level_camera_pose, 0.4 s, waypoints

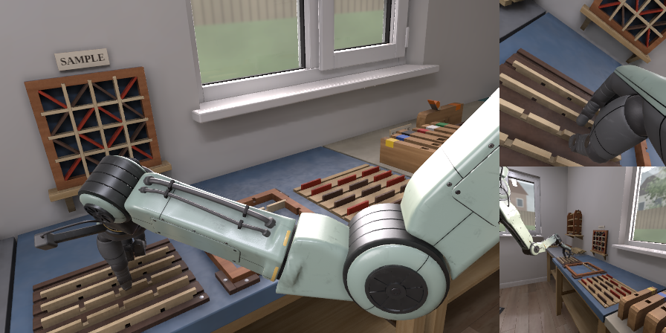R -264 401 533, -4 100 5, -39 -6 92, 6, tips 19 39 149, 21 74 151, 8 52 90, -14 48 80. Base. Camera 449, -3 37 93, 100 9 0
R434600383496600505461494592006t500500500i500500500m500500500r500500500 B500500500

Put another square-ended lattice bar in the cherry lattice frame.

R434600383496600504461494592006i501501499m500500499
